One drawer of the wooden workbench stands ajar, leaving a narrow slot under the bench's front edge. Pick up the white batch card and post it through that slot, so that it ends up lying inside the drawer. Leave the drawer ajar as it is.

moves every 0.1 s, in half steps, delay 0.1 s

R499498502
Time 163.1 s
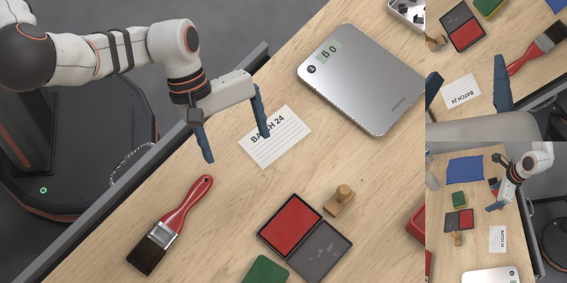C568 R496784358527573438411494455096e434703364

R503500503501498498500
R515502505506494496500
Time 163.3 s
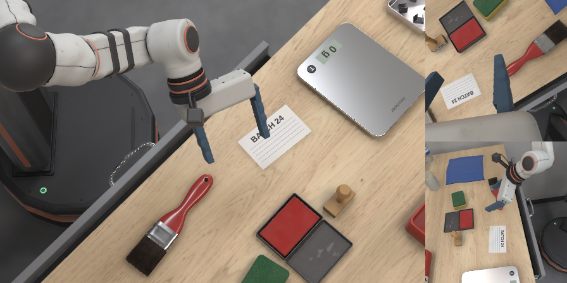C568 R496784358527573438411494454096e434703364

R538506506512486489500
R561506507517476480500
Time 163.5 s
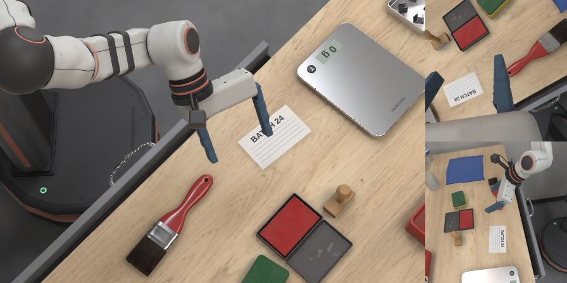C568 R499785359531575441413498451096e434704363

R577502508519464473500
R582496505517456466500
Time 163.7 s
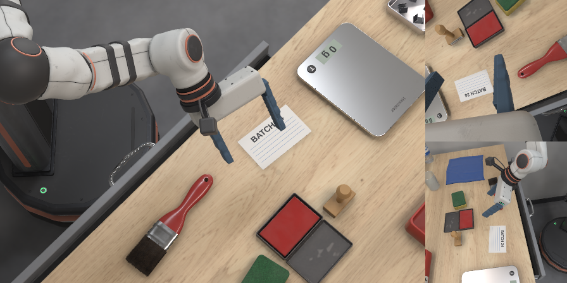C568 R506785360543575450419509442096e432707361

R577490502512450464500
R564490497501444463500
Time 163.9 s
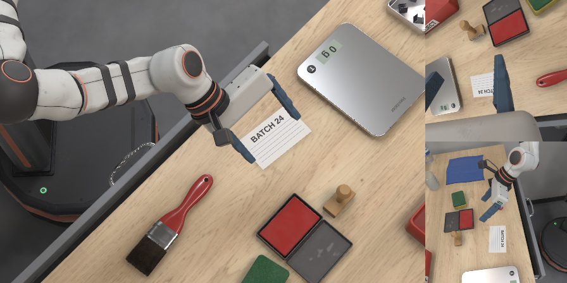C568 R515785360560571464432522430096e427714356

R543496497493442464500
R517510499485442468500
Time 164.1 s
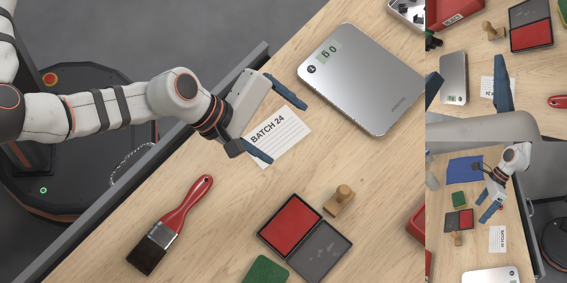C568 R522784359575562478452530418096e421723353

R494530504479446474500e439602499
R477548512476450482500
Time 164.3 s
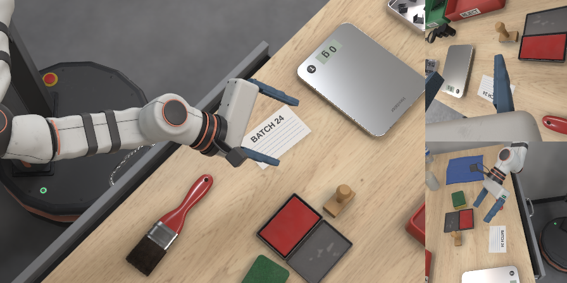C568 R523786359585552492474528408096e414735352

R467560519478456491500
R463560524480464496500
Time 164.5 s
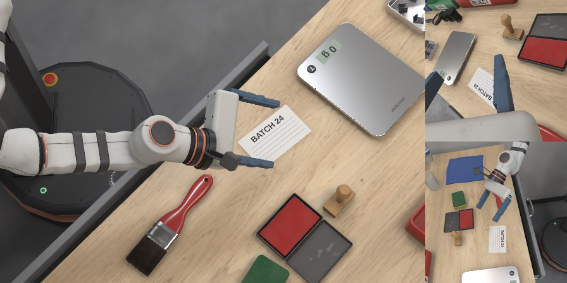C568 R520792360588547503493520402096e409744353

R467554523486472498500
R476538517492482499500
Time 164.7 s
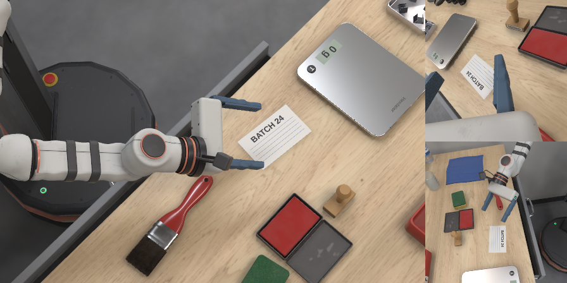C568 R516798363588546511506513401096e405751355

R488518511496492501500
R496506505
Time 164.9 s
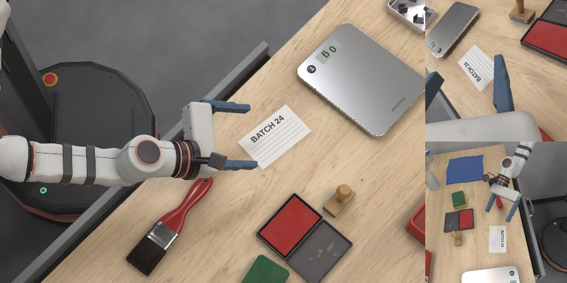C568 R514802364587546515511510401096e402756356

R499500502499498502500
hold
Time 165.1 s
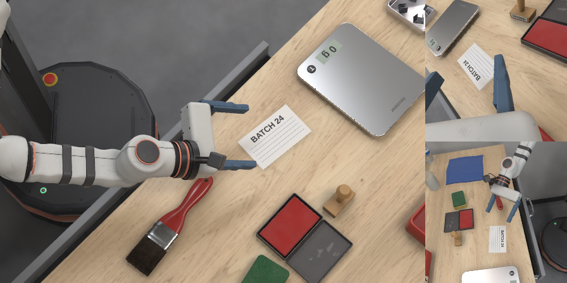C568 R514802364587546515512510401096e402756357

R499500502
R501498503
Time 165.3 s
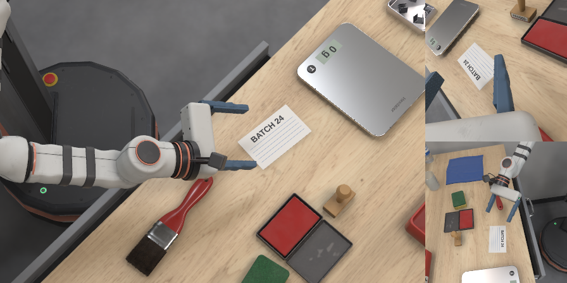C568 R514802364587547516512510401096e402755356

R506492500497496497500
R516482495492490491500
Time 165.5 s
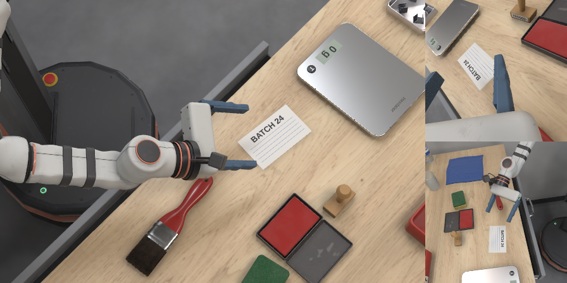C568 R514802364587547516513509401096e403756356

R523474493489484488500
R526474491485478489500
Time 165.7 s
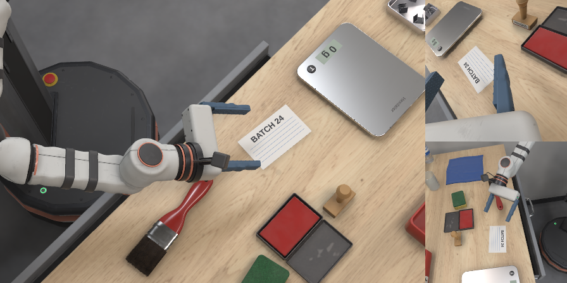C568 R516799363588544518518505402096e403757357

R526482491482474490500
R523494493480472496500
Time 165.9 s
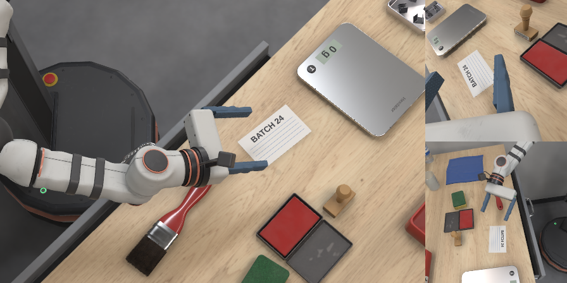C568 R519797362588541524527498404096e406760358

R518510497482470505500
R511524504486470512500
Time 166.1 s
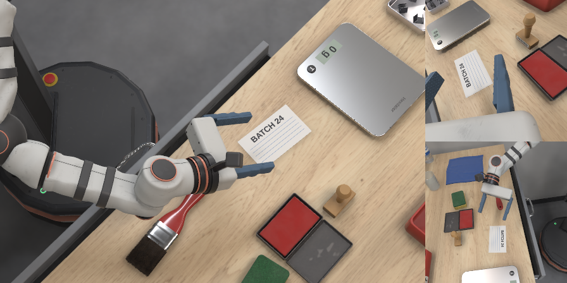C568 R522797361585543531538490408096e410764360

R505534512492472518500
R500538521497474522500
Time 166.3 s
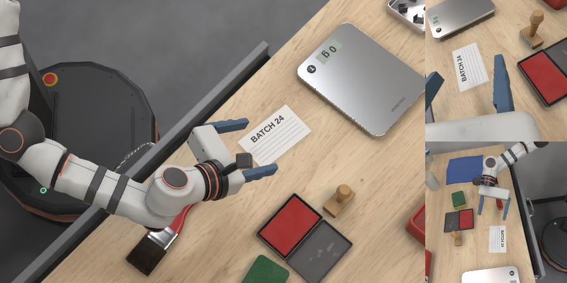C568 R523800361579549538549488414096e416767363

R493534527499476523500
R491526529502480521500
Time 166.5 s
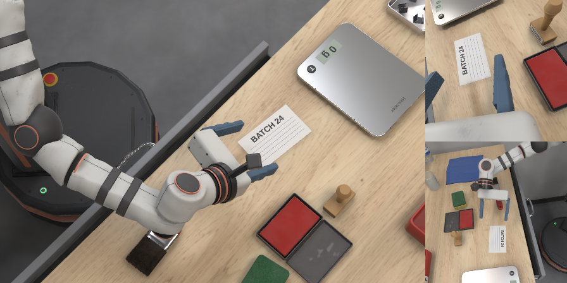C568 R523805364570555545558492419096e423768366

R493518523503484518500
R493508515501492511500
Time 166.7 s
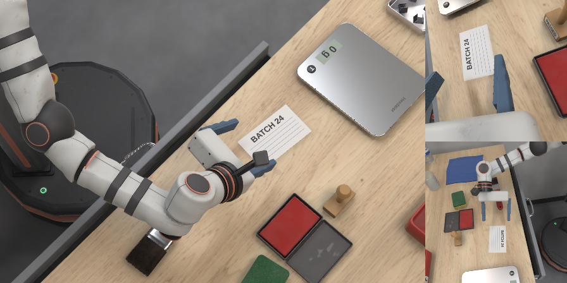C568 R522808367562560551565498424096e427769368

R496502507
R497498501500500500500
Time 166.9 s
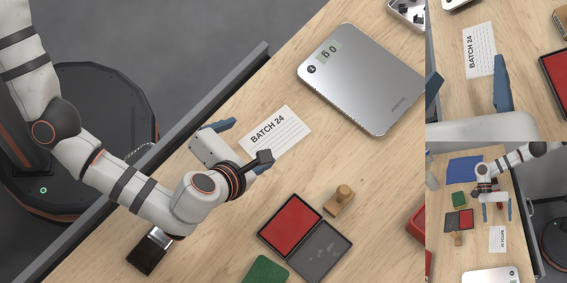C568 R521808368559562552566500425096e430768369

hold
hold
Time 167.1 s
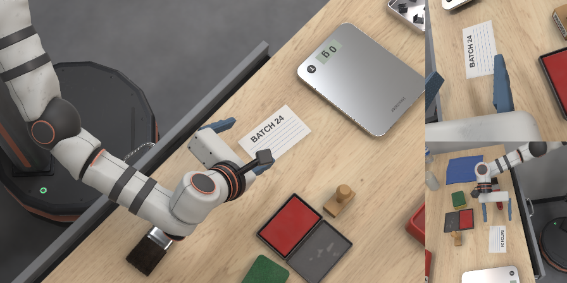C568 R521808367559561552566500425096e430768369

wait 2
R497498503
R496498505
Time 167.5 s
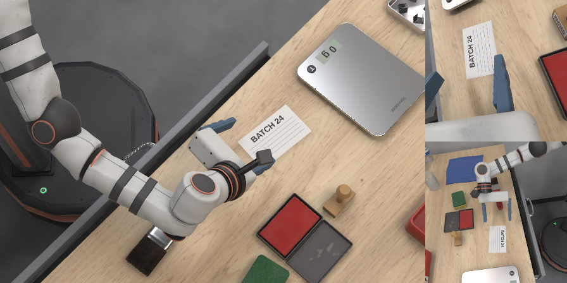C568 R521808368559561552566500425096e430768369

hold
hold
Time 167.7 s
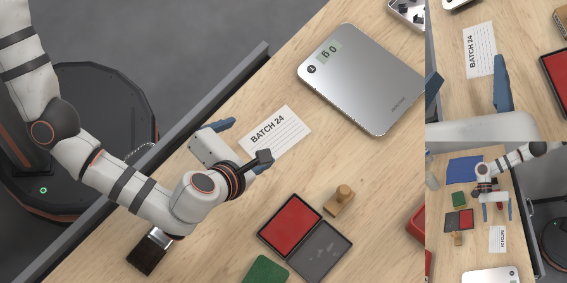C568 R521808368559561552566500425096e430769369

hold
R506526508
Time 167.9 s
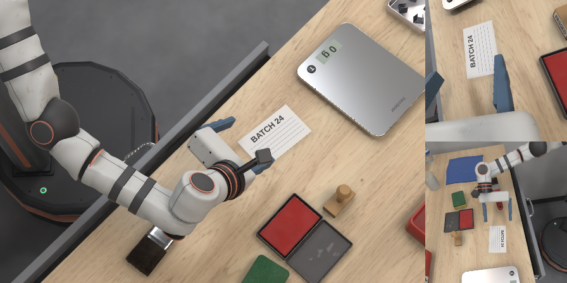C568 R521808368559561552566500425096e430769369

R512552514
R512550516
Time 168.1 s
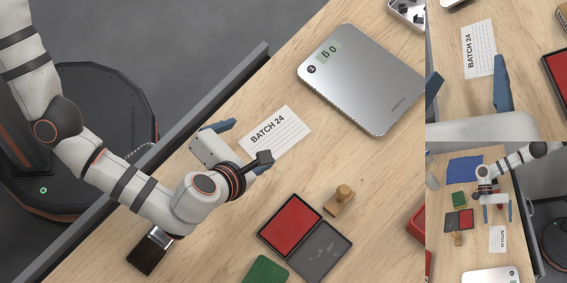C568 R522813369559561553566500425096e431769370

R507538511
R503524505
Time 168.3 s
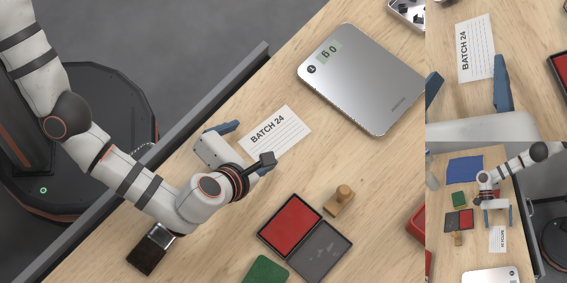C568 R523818370559561553567500425096e434771373

R499512504
hold
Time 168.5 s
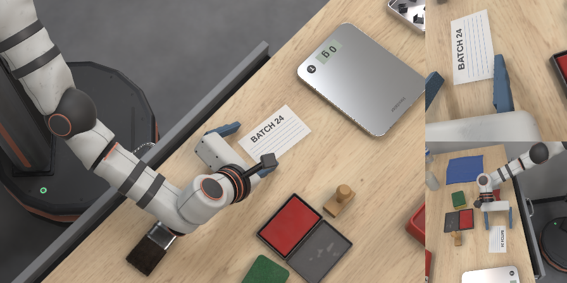C568 R524820370559561553566500425096e436771374

hold
R497502501499500502490
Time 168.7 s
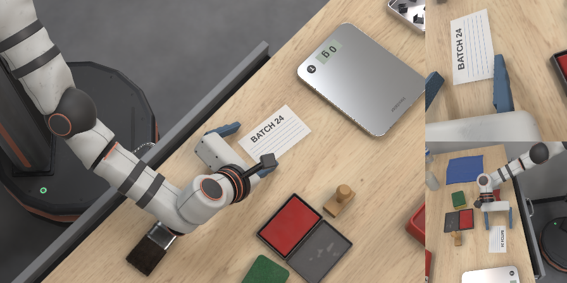C568 R524820370559561553566500425096e436771375

R497502501499500502490
R497502501500500500460
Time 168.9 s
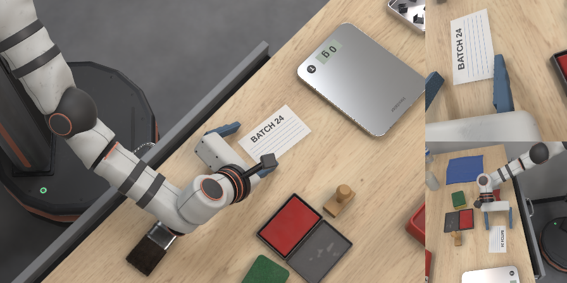C568 R524820370559561553566500425095e436771375

R497502501498500499460
R497502501497500501490
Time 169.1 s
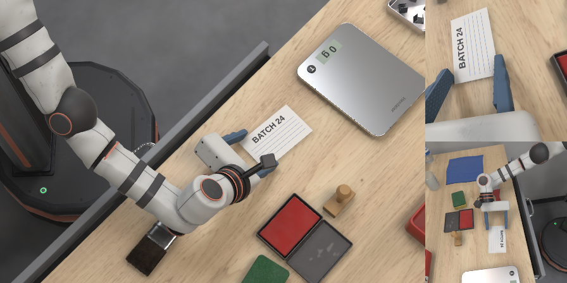C568 R524820370559561553566500425075e436771375

R497502501499500502490
R497498503499500502490
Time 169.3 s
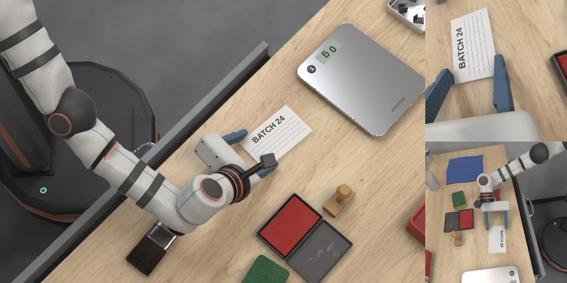C568 R524820370559561553566500425075e436771375

R494484506497504503500
R488466511496508505500
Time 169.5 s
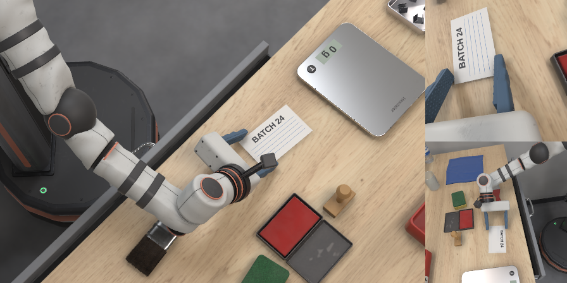C568 R524820371559562552566500425075e436771375

R479458521496510507500
R474462528495512509500
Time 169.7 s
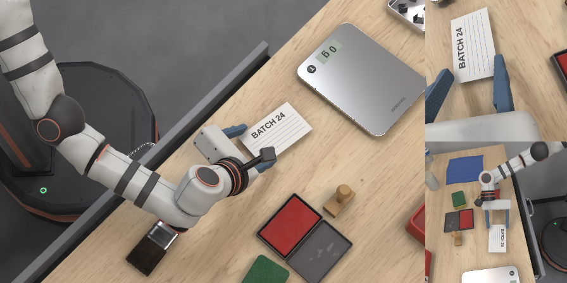C568 R522816372559564548563501422075e431772372

R483478520
R495492509
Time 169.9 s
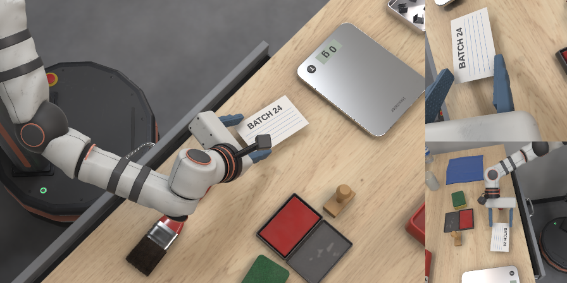C568 R520812375560567544559501419075e424771369

hold
hold
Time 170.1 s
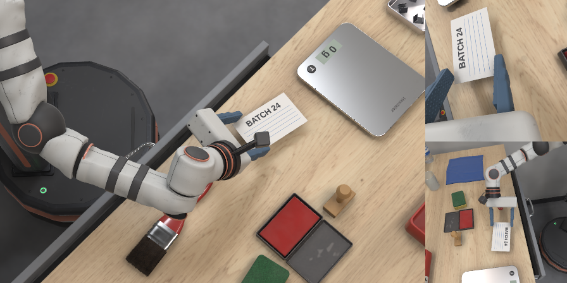C568 R520812375559567545559501419075e423771368

R484490516498508508500
R469480532493516515500
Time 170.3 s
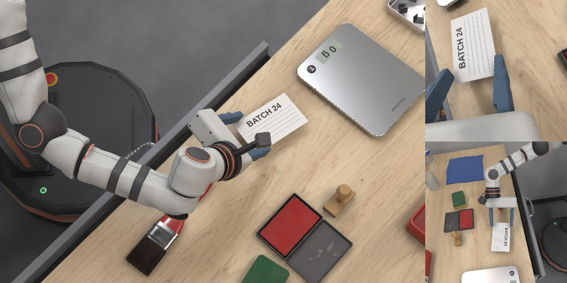C568 R519812375559568544558502419075e424771368

R459476544492518518500
R454478546493518521500
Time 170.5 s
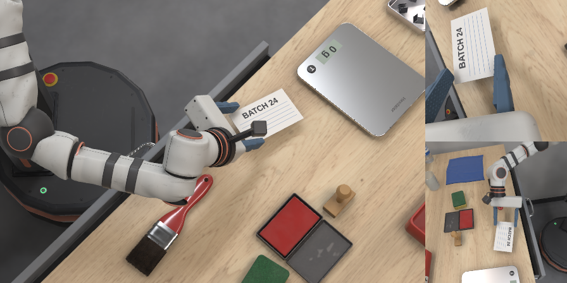C568 R516810379558573537552502415075e419769365

R452480546493520521500
R452482546494522519500
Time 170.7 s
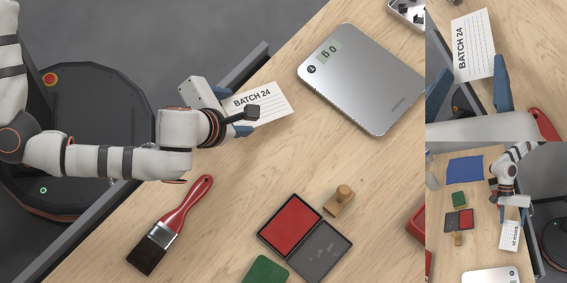C568 R510807384555578530545504411075e416764362

R447482548494524519500
R441482548494526519500
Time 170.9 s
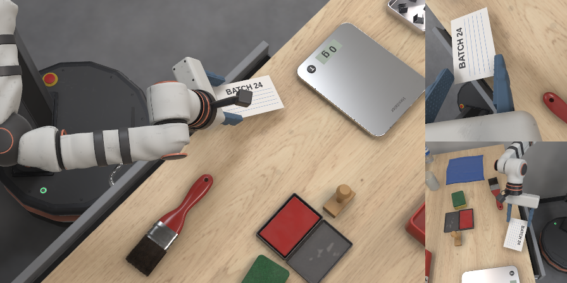C568 R505805389552582523536504407075e414760359

R437484547496528518500
R435486546496530518500
